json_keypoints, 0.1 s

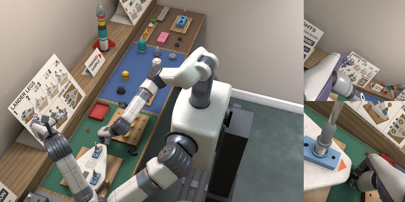R 518 -67 841, 0 1 -100, 98 -17 0, 0, tips 15 38 125, 16 54 126, 6 43 74, -10 40 66, -21 39 60. L 564 223 1358, 21 -94 -26, -93 -27 26, 96, tips 15 12 123, 21 -106 124, 4 -106 125, -13 -107 122, -28 -104 102. Camera -85 924 2364, 23 -65 -72, -94 -34 1
{"right": {"points": [518.0, -67.9, 960.5, 508.1, -65.5, 840.5, 527.8, -69.0, 840.5], "thumb": [14.7, 37.5, 124.9], "index": [16.4, 54.2, 126.2], "middle": [6.2, 43.3, 74.5], "ring": [-9.7, 39.9, 66.0], "little": [-21.5, 39.2, 59.6]}, "left": {"points": [539.8, 336.1, 1388.9, 510.7, 207.0, 1372.9, 618.3, 238.6, 1343.2], "thumb": [15.0, 12.0, 123.1], "index": [21.1, -105.6, 124.2], "middle": [4.0, -106.2, 125.3], "ring": [-12.6, -106.9, 121.5], "little": [-28.2, -104.4, 102.2]}}

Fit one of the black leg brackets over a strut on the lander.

{"right": {"points": [518.0, -67.9, 972.5, 508.1, -65.5, 852.5, 527.8, -69.0, 852.5], "thumb": [16.7, 50.5, 119.9], "index": [18.4, 41.2, 121.2], "middle": [6.2, 43.3, 71.6], "ring": [-9.7, 39.9, 63.1], "little": [-20.6, 39.2, 56.7]}, "left": {"points": [539.8, 336.2, 1389.1, 510.7, 207.1, 1373.0, 618.3, 238.7, 1343.2]}}
